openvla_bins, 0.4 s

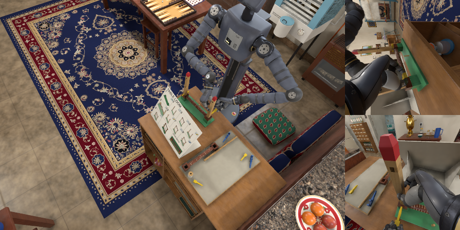R 270 -44 1563, 40 83 40, -76 54 -35, 2, tips 16 35 123, 16 59 124, 7 45 63, -10 42 56, -22 42 51. L 333 -43 1667, -61 74 30, 66 67 -33, 5, tips 15 -33 124, 16 -62 125, 7 -44 66, -10 -42 59, -22 -41 53. Base. Camera 1499, 4 -50 -87

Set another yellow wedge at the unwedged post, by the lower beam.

128 128 128 128 128 128 0 128 128 128 128 128 128 128 128 128 128 128 128 128 128 128 123 130 126 127 129 127 0 128 128 128 128 128 128 128 128 128 128 128 128 128 128 128 128 128 128
